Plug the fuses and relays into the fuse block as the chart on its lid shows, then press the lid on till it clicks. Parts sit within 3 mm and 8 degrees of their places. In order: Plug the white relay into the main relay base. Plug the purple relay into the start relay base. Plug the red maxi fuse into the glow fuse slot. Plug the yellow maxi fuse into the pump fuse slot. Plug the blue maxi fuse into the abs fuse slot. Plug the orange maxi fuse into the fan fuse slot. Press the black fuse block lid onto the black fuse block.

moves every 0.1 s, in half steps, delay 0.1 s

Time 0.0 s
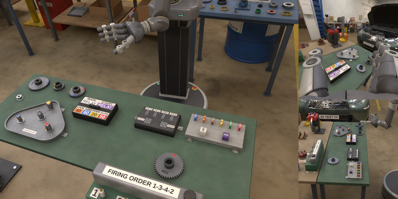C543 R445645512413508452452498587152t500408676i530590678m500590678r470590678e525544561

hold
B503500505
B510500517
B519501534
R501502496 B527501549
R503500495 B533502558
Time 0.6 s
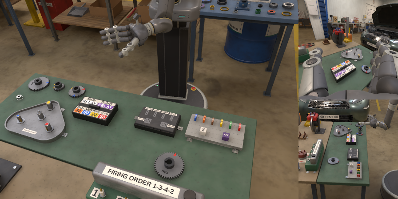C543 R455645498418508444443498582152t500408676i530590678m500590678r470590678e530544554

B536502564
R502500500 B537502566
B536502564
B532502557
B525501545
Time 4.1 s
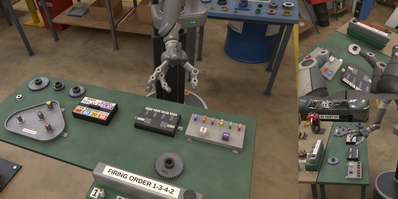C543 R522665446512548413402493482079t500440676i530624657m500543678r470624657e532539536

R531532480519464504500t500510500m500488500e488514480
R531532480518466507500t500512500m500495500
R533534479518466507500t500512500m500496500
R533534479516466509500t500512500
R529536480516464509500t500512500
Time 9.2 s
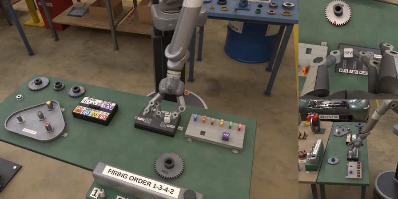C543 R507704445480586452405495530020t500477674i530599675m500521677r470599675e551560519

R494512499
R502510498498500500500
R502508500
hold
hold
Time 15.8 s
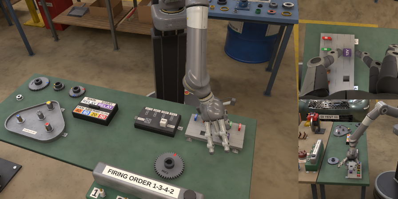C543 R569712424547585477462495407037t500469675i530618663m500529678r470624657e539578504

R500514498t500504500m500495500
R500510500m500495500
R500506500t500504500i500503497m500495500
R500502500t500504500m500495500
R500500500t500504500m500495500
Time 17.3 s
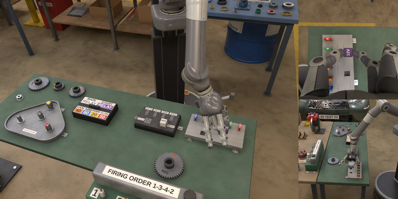C543 R566701425545585472455495411020t500476674i530610669m500520677r470611668e539568510

R432496528500564500500i500499500r500496502
R438500525500564500500i500498501r500496502e472462524
R449502522500556500500i500495503r500495502e481472518
R459502520500548500500i500494503r500495503
R465502517500548502500r500495503
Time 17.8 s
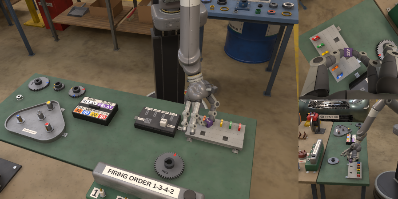C543 R548698431524585452414495449020t500477674i530606671m500520677r470603673e534556517

R460500516500554502500i500496502r500495502
R454498515500562502500i500495502r500498501
R452498516498566502500i500495502r500498500
R454498515498566500500i500496502r500498501
R456498513498566500500i500497501
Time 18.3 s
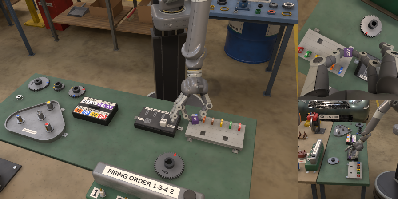C543 R536698437495585447400495501020t500477674i530597675m500520677r470597675e553555523

R453498511498566502500
R455498511500566502500
R457498511500566502500
R453500509498566502500
R451500510498566502500e550554494
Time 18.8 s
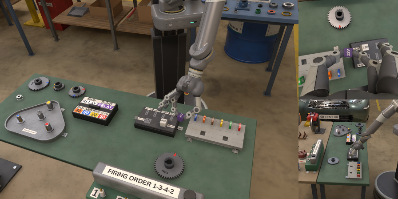C543 R522698441466585461420495560020t500477674i530594676m500520677r470595676e569562526

R451498510500566502500e543560489
R451498510500564502500
R445500509500564502500e517564474
R441500510500564502500e505566466
R439500512500564500500e490564459
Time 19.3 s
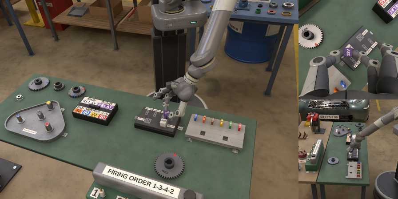C543 R508698445448585489471495595020t500477674i530594676m500520677r470595676e578577522

R434500515500566500500e481568455
R426506519500564500500e465566450
R426516519500558500500e460570451
R447530513502538500500e466564462
R475538507500518500500e488556480
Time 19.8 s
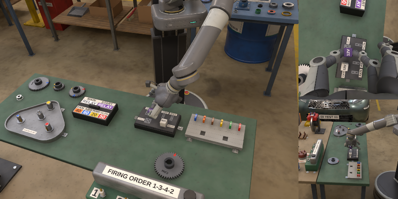C543 R488700451452585522534495594020t500477674i530594676m500520677r470595676e570599508

R493530504e503540493
R498518502e506524499
R500508500
R500506500
hold
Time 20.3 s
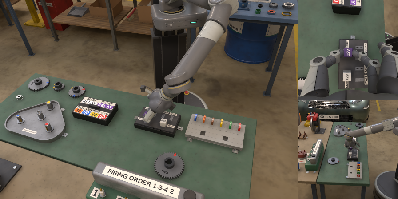C543 R486706451453585524538495592020t500477674i530594676m500520677r470595676e570605507

hold
R500500500
R500504498502500500500
R500508498502502500500
R500510500
R500508502
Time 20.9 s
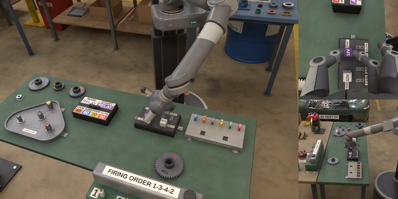C543 R486708451453585525539494592020t500477674i530594676m500520677r470595676e570607507

R500508500
R500508500
R500506500
R500506500
hold
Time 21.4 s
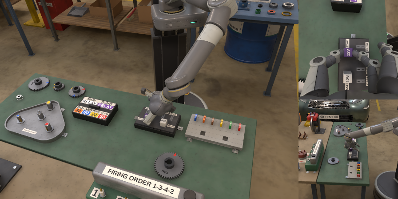C543 R486709451453585525539494592020t500477674i530594676m500520677r470595676e570608507

hold
R500510500502500498500
R500516500504502497500
R500522500
R498528502504502497500
R500532502
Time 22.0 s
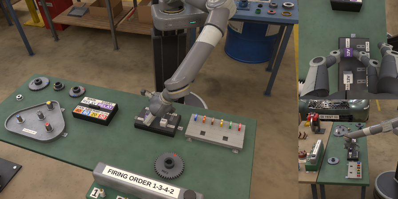C543 R486710451454585527540493592020t500477674i530594676m500521677r470595676e567609505

R500534502
R498520502502502500500
R501506504
R500500502
R500496502
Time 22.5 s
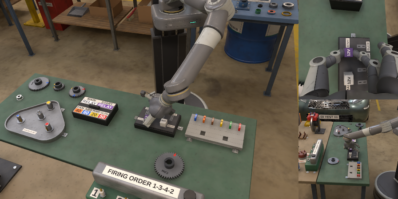C543 R486711451455584528541491591020t500478673i530594676m500521677r470595676e567610505

R500496502
hold
R500496502
hold
Rt500527487m500456475
Rt500510497m500483494
Rt500499500m500501500
Rt500498500m500502500
hold
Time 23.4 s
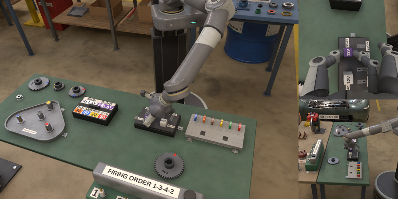C543 R486711451455585528541491591023t500476674i530594676m500522678r470595676e567610505

hold
R500496500t500499500m500502500
R502476500t500499499
R512458500500496500500m500501500
R546456495500486500500i500504498m500502500r500504498
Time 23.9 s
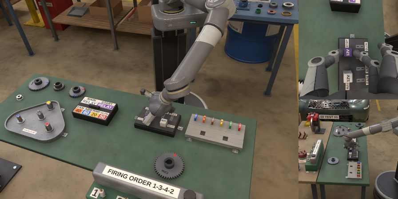C543 R486707451455584528540491591028t500473674i530594676m500525678r470595676e567608505

R580468490500476500500t500500502i500530481m500496500r500530480
R598484489500466502500t500507502
R600496492501460504500m500495500
R602500490498456502500t500503501m500495500
R602500490498454502500m500499500
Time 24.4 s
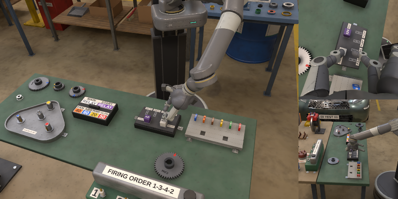C543 R509702448447584513512491599019t500478675i530623658m500521678r470624658e583601517

R600500492498452502500t500508497i500498502m500487495r500498502
R600500490498450502500t500503500i500501499m500498500r500501500
R600500490498448502500t500508497i500498502m500489496r500497502
R598502491498448500500t500499501i500501499m500504502r500500499
R598500491496448501500i500501499r500502498e527468554
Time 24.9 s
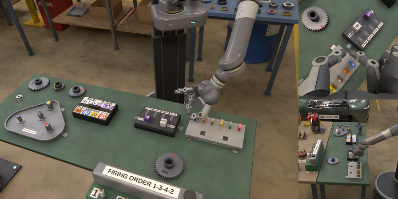C543 R538702445446583486464493593004t500483674i530623658m500511675r470621660e599596535

R598500491496448501500t500497502r500505496
R598500491498448500500
R596500491498450500500
R596500489496454499500
R595500487496458499500
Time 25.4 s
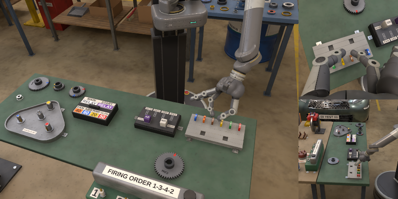C543 R565702441459582460424494565013t500481676i530625657m500517678r470624657e605588548

R596504489498462498500
R591508488498466498500
R567520491498476498500
R540532496500486500500
R516530497
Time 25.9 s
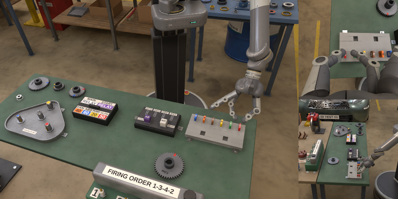C543 R588705438473581448408495540013t500480676i530625657m500517678r470625657e606587552

R502522500
R498510500500500498500
hold
hold
hold
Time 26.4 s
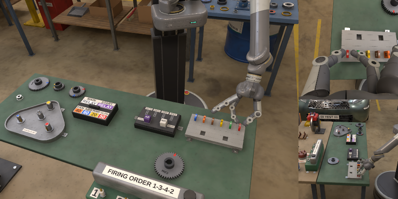C543 R589709438474581447408496538013t500480676i530625657m500517678r470625657e607590551

R500514502
R500526502
R500528502
R500520500
R500514500
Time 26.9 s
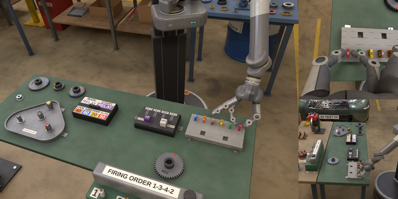C543 R589714438474581447408496538013t500480676i530625657m500517678r470625657e608594550

R500510500t500504500m500497501
Rt500505500m500496501
R500502500t500505500m500495500
Rt500505500m500494500
Rt500501499m500496498
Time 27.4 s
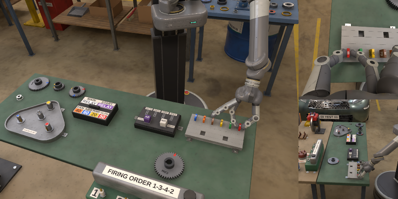C543 R590716438474581447408496538006t500484676i530625657m500514679r470625657e608595549

Rt500504498i500496503m500492496r500498502
Rt500507497i500493506m500488495r500493506
R498496500t500511495i500492506m500483492r500492507
R498476500t500522489i500492506m500467481r500493506
R494456501t500534479i500492506m500451464r500494505
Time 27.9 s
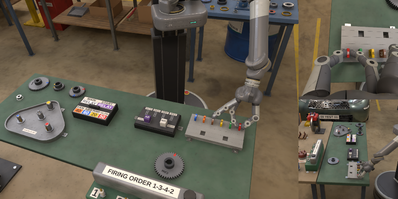C543 R589715438474581447408496538003t500485675i530617663m500512678r470618663e608595549

R469446508t500536477i500492505m500448460r500494505
R440450516i500492505r500494504
R414470521500500502500i500492505r500495503
R401490526t500534479i500492505r500498501
R395500527i500492505
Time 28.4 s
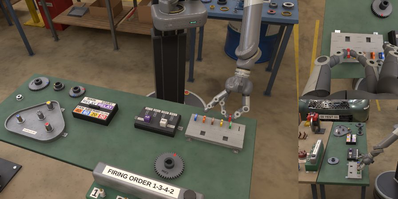C543 R575704442474581447408495538001t500487674i530605671m500512677r470605672e603581550

R397502527i500492504
R397500527500502502500
R398500529
R398500529502500502500
R395500527502500502500e441470459
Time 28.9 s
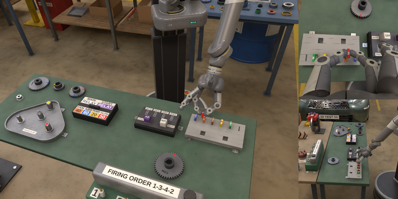C543 R546704450473581447408494539001t500487674i530596676m500512677r470603673e590569540

R395500527502502502500e443476460
R400500528
R397498527500500502500
R393500527500500502500
R395500527502502502500
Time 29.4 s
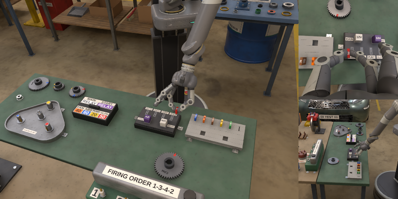C543 R514704458471581448408492539001t500487674i530596676m500512677r470603673e567561526

R398500529i500498501r500504497e426490466
R399500526500500502500e427494470
R403502526e425496470
R423506522e438502476
R446510515e459508480
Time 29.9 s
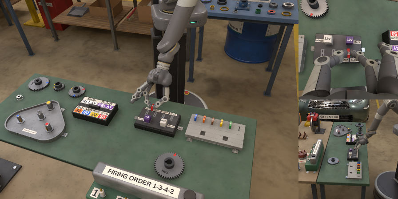C543 R490704465470581449408491539001t500487674i530594676m500512677r470601674e550559519

R473512507e480512484
R492512502
R500510500
R500508500
hold
